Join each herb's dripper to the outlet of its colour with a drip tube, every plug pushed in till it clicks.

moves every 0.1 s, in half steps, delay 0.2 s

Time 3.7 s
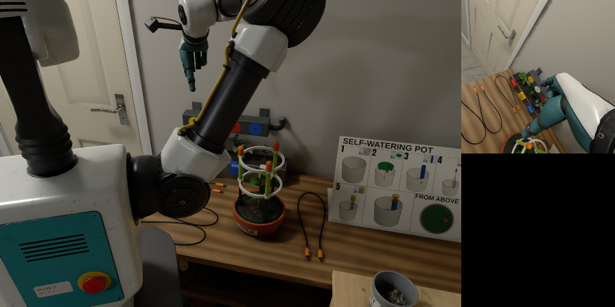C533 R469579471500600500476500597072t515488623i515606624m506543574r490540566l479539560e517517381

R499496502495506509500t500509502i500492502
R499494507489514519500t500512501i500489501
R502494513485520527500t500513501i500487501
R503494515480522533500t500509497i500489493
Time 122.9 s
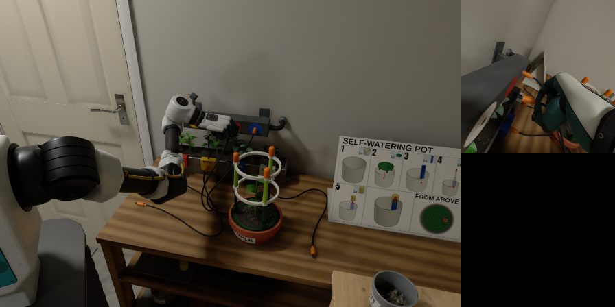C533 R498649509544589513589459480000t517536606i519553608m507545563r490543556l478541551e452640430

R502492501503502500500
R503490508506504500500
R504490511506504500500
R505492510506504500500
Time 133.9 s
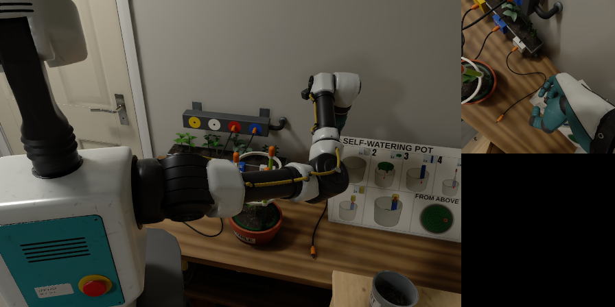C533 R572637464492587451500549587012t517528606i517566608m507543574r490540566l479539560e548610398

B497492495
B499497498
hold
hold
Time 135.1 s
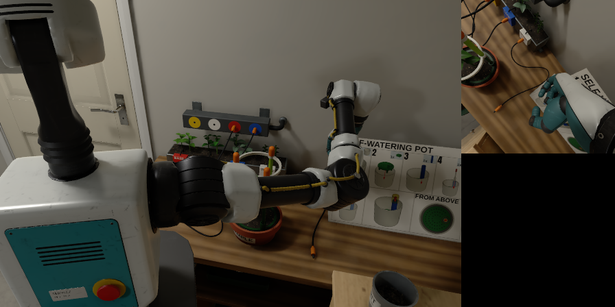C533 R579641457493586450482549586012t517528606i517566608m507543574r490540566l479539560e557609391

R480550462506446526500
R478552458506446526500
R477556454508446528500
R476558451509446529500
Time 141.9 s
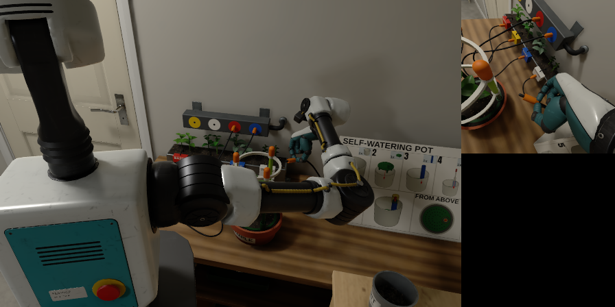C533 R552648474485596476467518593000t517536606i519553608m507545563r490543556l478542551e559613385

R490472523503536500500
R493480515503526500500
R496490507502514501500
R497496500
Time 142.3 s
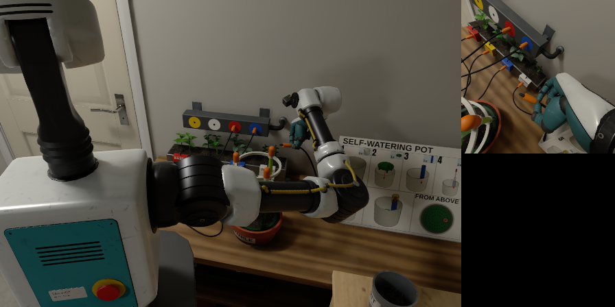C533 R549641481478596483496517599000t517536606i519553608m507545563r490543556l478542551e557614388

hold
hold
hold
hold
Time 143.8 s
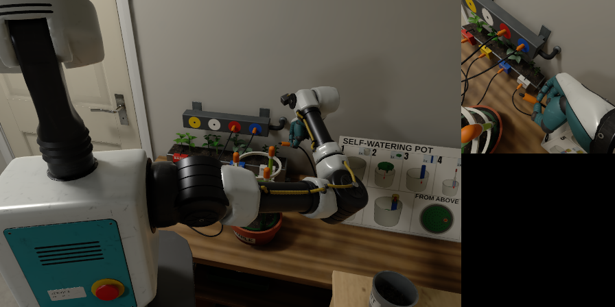C533 R548641481477596484499516599000t517536606i519553608m507545563r490543556l478542551e555614388

B518547501
B522553501
B524557501
B524559501
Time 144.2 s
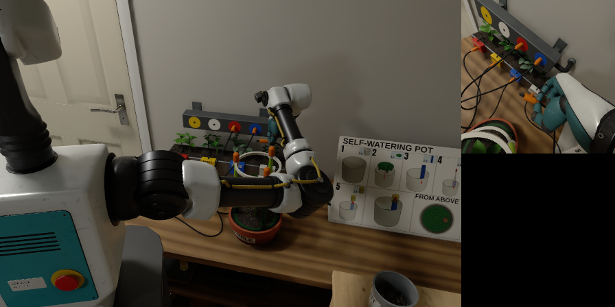C533 R527640486478596484499516599000t517536606i519553608m507545563r490543556l478542551e538615392

B525561501
B525560501
B524559501
B522555501
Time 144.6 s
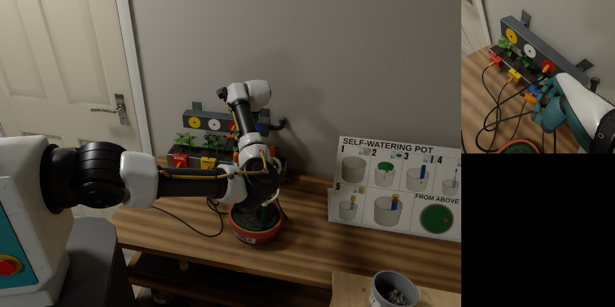C533 R499641493478596484499516599000t517536606i519553608m507545563r490543556l478542551e511615399

B520550501
B518544500
B514534500
B510526501
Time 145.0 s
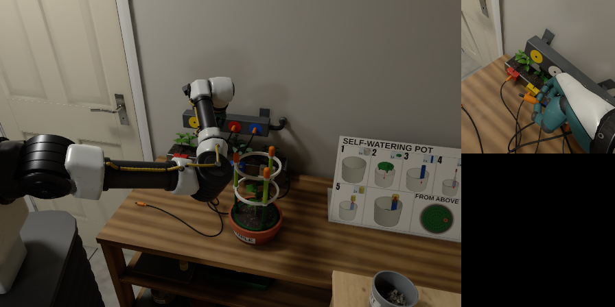C533 R474641499478596484499516599000t517536606i519553608m507545563r490543556l478542551e485615405

B506516501
B503506500
hold
hold
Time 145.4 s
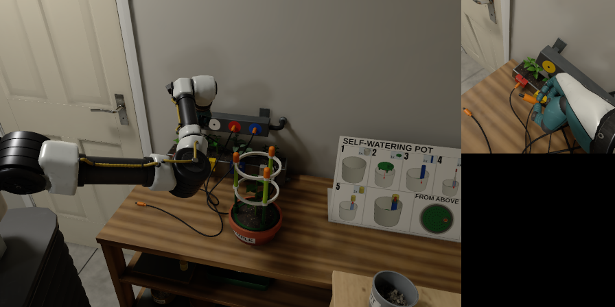C533 R463641502478596484498516599000t517536606i519553608m507545563r490543556l478542551e472615408

hold
hold
hold
hold
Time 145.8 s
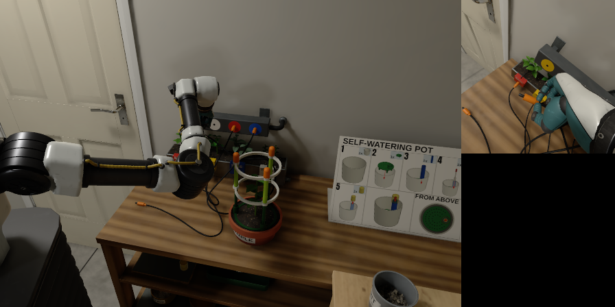C533 R465641502478596484499516599000t517536606i519553608m507545563r490543556l478542551e472615409

hold
hold
R502498504500510500500
R503498508500520500500
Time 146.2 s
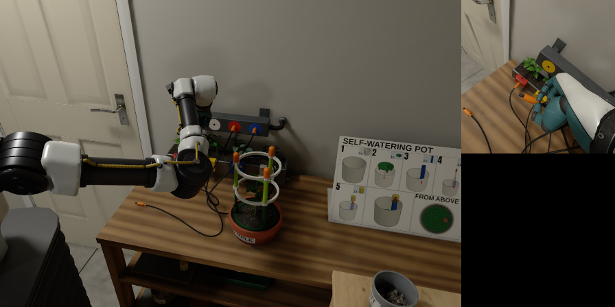C533 R464641502478596484499516599000t517536606i519553608m507545563r490543556l478542551e472615409

R505500512500530500500
R508500515501538498500
R508502518503544500500
R511502518504548498500
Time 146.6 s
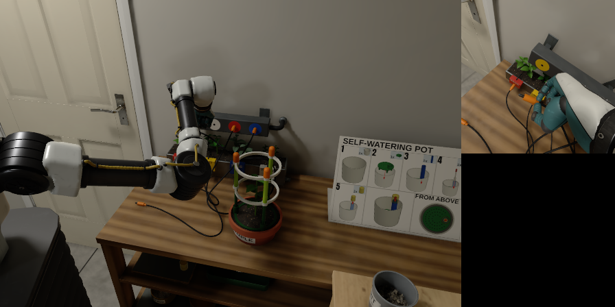C533 R465641504475596488515516597000t517536606i519553608m507545563r490543556l478542551e471617409

R513504516505552497500
R514504515505554494500
R512504510505552494500t501507497i502493496
R511504509507552492500t501508496i502492495
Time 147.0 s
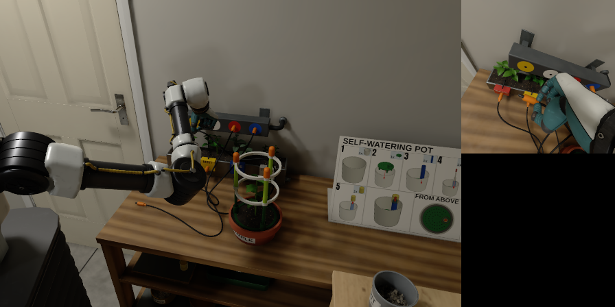C533 R468643509474597500549513586000t517536606i519553608m507545563r490543556l478542551e467623411

R510506506508552491500t501507497i501493496
R510506503509552489500t501508496i499492495
R511504499508552488500t501509495i499491494
R513504498506552487500t502510495i502490494
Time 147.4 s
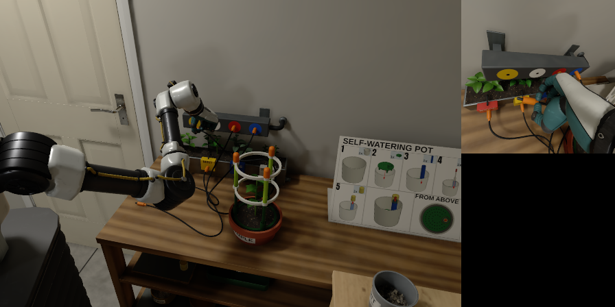C533 R471644511482597514579506561000t517536606i521553608m507545563r490543556l478542551e459632416

R511506496506552487500t502511494i502489493
R508506494505552485500t502512494i501488493
R507506492503552484500
R507504492502550483500
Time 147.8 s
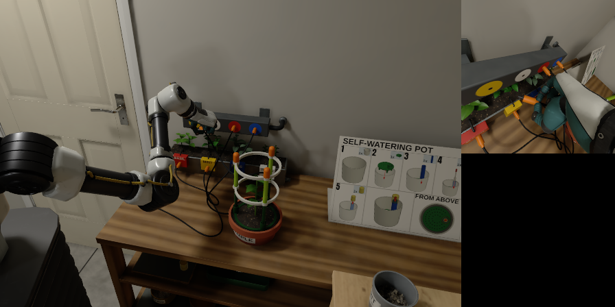C533 R475646511498597523596496527000t517536606i519552608m507545563r490543556l478542551e447639422

R505504491500544484500
R504502493499538486500t502511494i502490493
R504500493499530489500t502510495i502491494
R502500494501524490500t501506497i501494496r500501500
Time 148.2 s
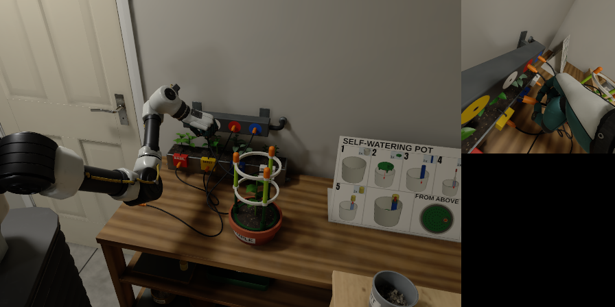C533 R477648510516596521599485493000t517536606i520552608m507545563r490543556l478542551e434642430

R500498494500514494500
R498496496
hold
hold
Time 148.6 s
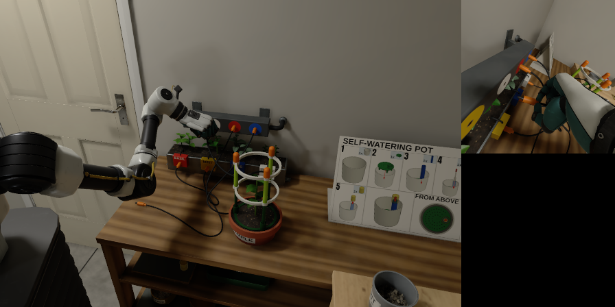C533 R478648509525595518595479479000t517536606i519552608m507545563r490543556l478542551e429641434

hold
R502496504501502498500
R505494512501504498500
R507494516502506501500
R506494518502506501500
R507492516501506498500
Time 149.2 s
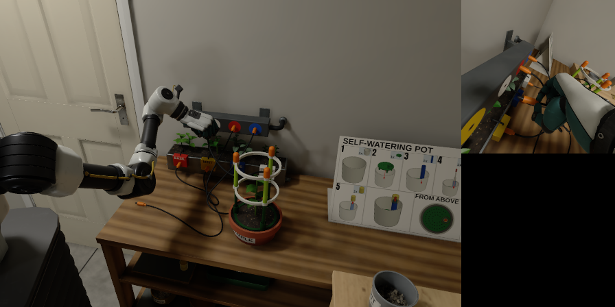C533 R479648511525595518595479477000t517536606i519552608m507545563r490543556l478542551e428640435

R507492514501506498500
R505494512503506500500
R502494510
R502494507
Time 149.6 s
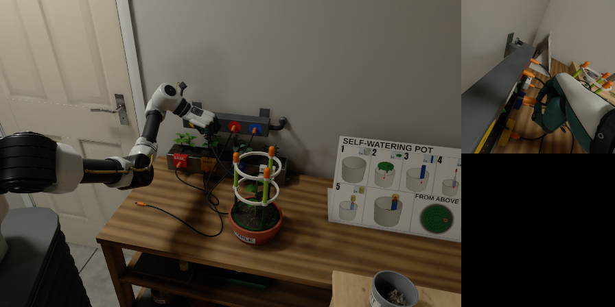C533 R481648515526595517594479473000t517536606i519552608m507545563r490543556l478542551e426636440

R500496506
R499496504
R499496504
R499496504
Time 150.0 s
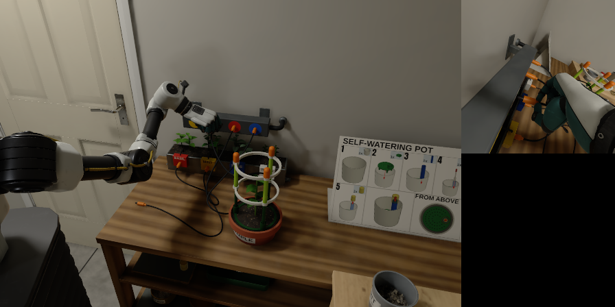C533 R481647517526595518594480471000t517536606i519552608m507545563r490543556l478542551e426633442

R498496506
R495496506
R493496508t502507497
Rt502508496i502492495
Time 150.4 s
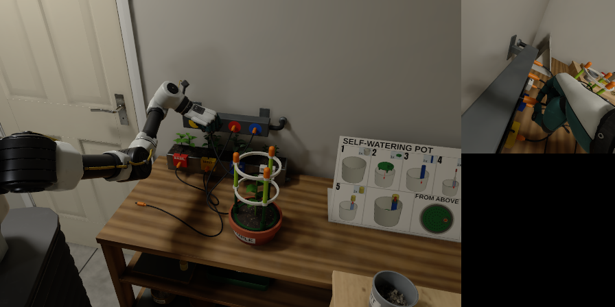C533 R482648518526595517594480471000t516536606i519553608m507545563r490543556l478542551e425632443

Rt502509496i502491495
R499496504t503510495i502489493
Rt502511495
Rt502512494i501488492
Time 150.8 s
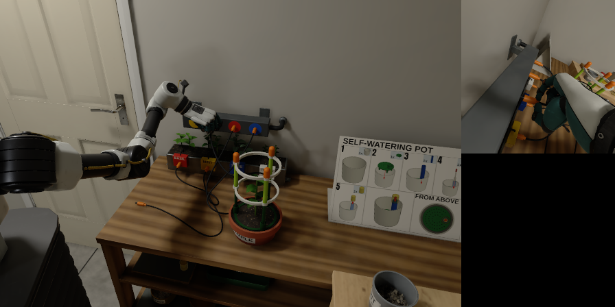C533 R481648519526595517593480471000t517536606i522553608m507545563r490543556l478542551e424631444

Rt503515492i503485490
R496496507t504519489i504482487
R497496513500500500500t504519488
R497496516i504481486
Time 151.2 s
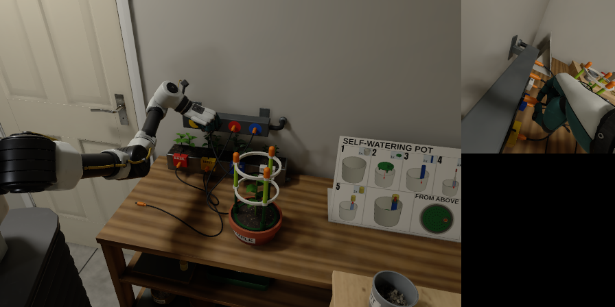C533 R481648519526595518593480471000t516537606i519553608m507545563r490543556l478542551e424631444

R497496516
R497496516
hold
hold
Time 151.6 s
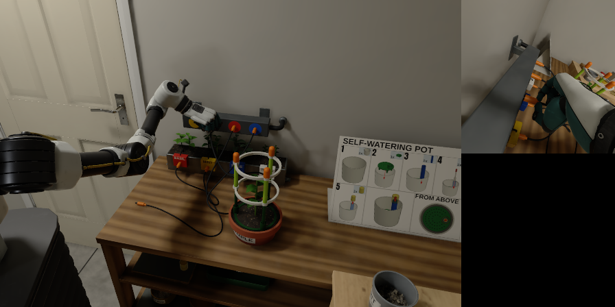C533 R481648520526595517593480470000t516537606i519553608m507545563r490543556l478542551e423629445

R494496519
R495496522
R494494526
R495496522
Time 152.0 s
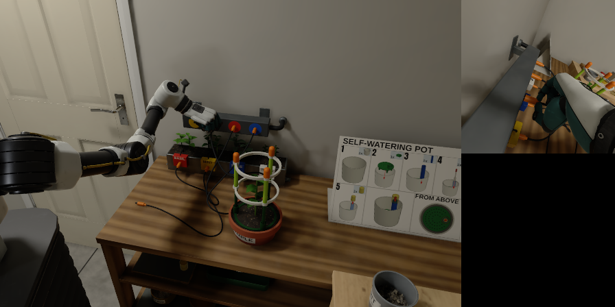C533 R481648520526595517593480470000t516538606i519553608m507545563r490543556l478542551e423629446

hold
hold
R498496511
R499496502
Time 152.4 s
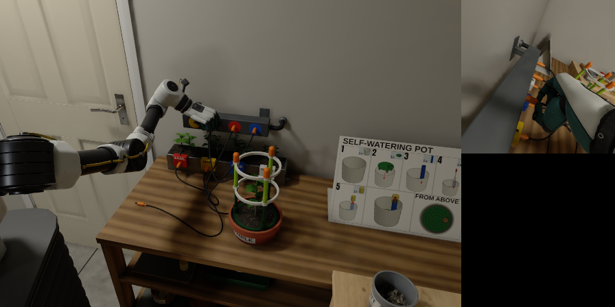C533 R481647521526595517593480470000t516538606i519553608m507545563r490543556l478542551e422627447

R498498496
R499498492
R498496490
R499496489
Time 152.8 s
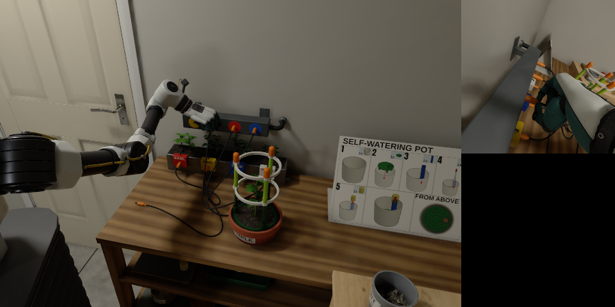C533 R481648521526595518593480471000t516538606i519553608m507545563r490543556l478542551e423629445

hold
hold
hold
R500496494
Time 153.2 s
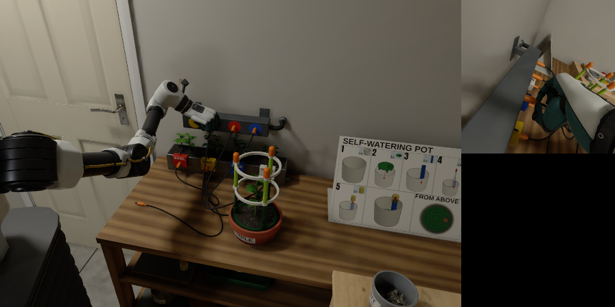C533 R481648521526595518594480471000t516537606i519552608m507545563r490543556l478542551e424630445

R498496499i504482487
R498496499t503513492i502489491m500500502r500499502l500499501
Rt502501499i500502497m500498507r500498505l501499503
Rt501492501i498512499m499499507r500496507l501497506
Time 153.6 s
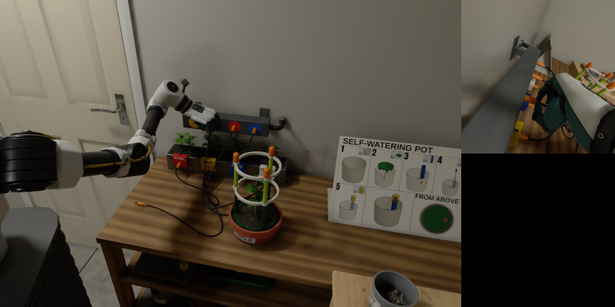C533 R481648521526595517594480471000t516537606i519552608m507545563r490543556l478542551e424630445

Rt501490502i498513500m499500506r500498507l501498507
Rt501490502i498511501m500500503
Rt500497500i499504501m500500502r500501503
Rm500500503l500500501
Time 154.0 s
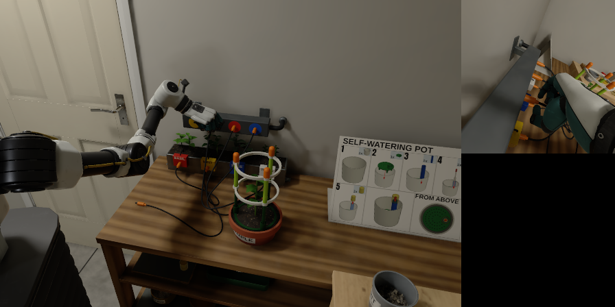C533 R481648521526595517593480471010t517529607i518564607m506544571r490540564l479539558e424630445

Ri500499500r500500501
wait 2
R498480493
R496466486
R488456480501494498500
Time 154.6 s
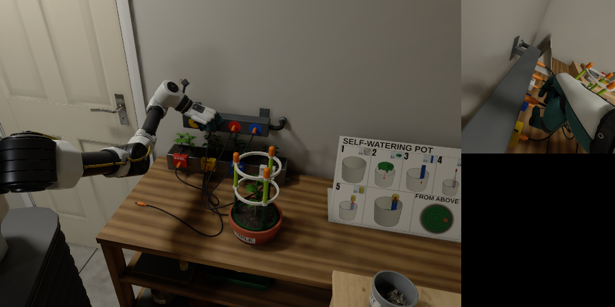C533 R481648521526595517593480471012t517528607i517566608m506543574r490540566l479539559e424630445

R479460472501484498500
R465472464500470500500
R451490458499458502500
R437508454499448502500
